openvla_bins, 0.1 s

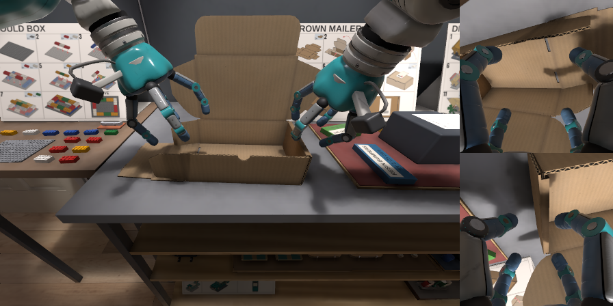R 153 -48 319, -13 52 84, -55 -75 38, 57, tips 0 -35 123, 35 0 123, 0 35 123, -35 0 123. L -95 -53 308, 39 72 57, -84 54 -11, 95, tips 0 53 123, 54 0 123, 0 -55 124, -54 0 123. Base. Head 0 36. Camera 240, 0 -81 -58

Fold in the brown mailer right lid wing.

129 127 127 119 119 132 118 128 128 128 128 128 128 128 128 128 128 128 128 136 127 128 124 116 130 155 128 126 128 125 128 128 128 131 128 131 128 128 128 128 128 128 128
